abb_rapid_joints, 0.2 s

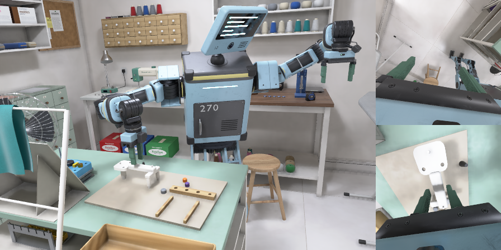R joints 90 66 -61 104 84 -101 153, 468 -394 990, 0 0 -100, -88 47 0, 39. L joints 39 112 9 107 120 -108 20, 315 485 1226, 0 0 -100, 0 -100 0, 110. Torso joints 452. Base. Camera 1521 -241 1460, -95 5 -31, 7 100 -5
T_ROB_R: MoveAbsJ [89.7,65.7,-61.3,103.6,83.9,-100.7,153.2], vmax, fine, tool0;
T_ROB_R: g_MoveTo 39.4;
T_ROB_L: MoveAbsJ [39.2,112.5,8.6,106.8,120.0,-108.2,20.0], vmax, fine, tool0;
T_ROB_L: g_MoveTo 110.0;
Set_torso [451.8];
Set_base [0.0,0.0,0.0];

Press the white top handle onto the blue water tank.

T_ROB_R: MoveAbsJ [89.7,65.8,-61.3,103.7,83.9,-100.6,153.1], vmax, fine, tool0;
